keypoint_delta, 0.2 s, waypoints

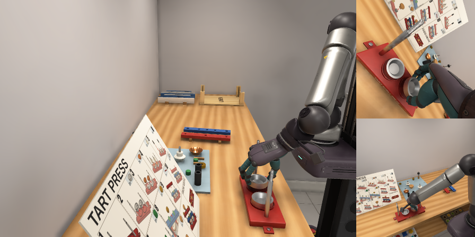R 242 434 708, -2 95 31, -100 0 -8, 50, tips 15 12 125, 24 76 125, 6 77 126, -10 43 56, -22 41 51. Base. Camera 488, 0 32 95, 100 0 0

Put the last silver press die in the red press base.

R500508500485499499514499501t501518498i499491499m500491498r500500500l500500500 B500500500
